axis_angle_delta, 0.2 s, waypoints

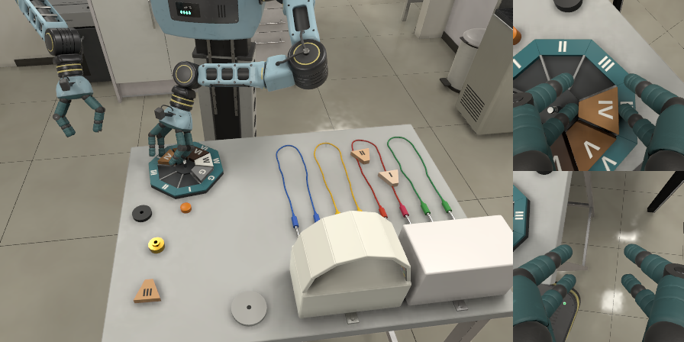R 441 -268 110, 52 21 -83, 36 -93 0, 52, tips 19 -34 131, 19 34 131, -19 34 131, -19 -34 131. L 445 -54 41, 57 -24 -79, -40 -92 0, 50, tips 19 34 131, 19 -33 131, -19 -31 131, -19 31 131. Base. Camera 1199 296 786, -69 -10 -71, -13 99 -1

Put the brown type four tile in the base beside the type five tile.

right position: 0.0 0.0 0.0; gripper: 5.2; thumb: 0.0 0.0 0.0; index: 0.0 0.1 0.0; middle: 0.0 0.0 0.0; ring: 0.0 0.0 0.0
left position: 0.0 0.0 0.0; gripper: 5.1; thumb: 0.0 0.0 0.0; index: 0.0 -0.1 0.0; middle: 0.0 -0.3 0.0; ring: 0.0 0.3 0.1
base: 0.0 0.0 0.0
